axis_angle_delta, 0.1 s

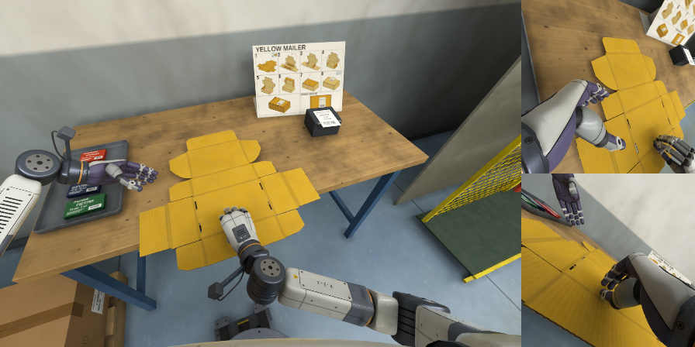R 426 85 20, 57 27 -78, 70 35 63, 5, tips 15 38 124, 21 58 126, 4 58 125, -12 59 122, -28 61 109. L 531 321 105, -19 -87 -45, -89 -4 45, 87, tips 15 5 124, 21 -98 126, 4 -98 125, -12 -99 122, -27 -96 107. Base. Head -2 49. Camera 127 -3 581, 66 -2 -75, -3 -100 0

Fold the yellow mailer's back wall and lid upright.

right position: -0.2 -0.1 -0.7; rotation: 0.31 -0.95 0.00 7.4; gripper: 0.7; thumb: 0.0 -0.2 0.1; index: 0.0 0.0 0.0; middle: 0.0 0.0 0.0; little: 0.0 0.0 0.0
left position: 0.3 0.3 -0.6; rotation: -0.82 0.52 0.25 10.2; gripper: 8.8; thumb: 0.0 0.0 0.0; index: 0.0 0.0 0.0; middle: 0.0 0.0 0.0; ring: 0.0 0.0 0.0; little: -0.1 -0.3 -0.2
base: 0.0 0.0 0.0
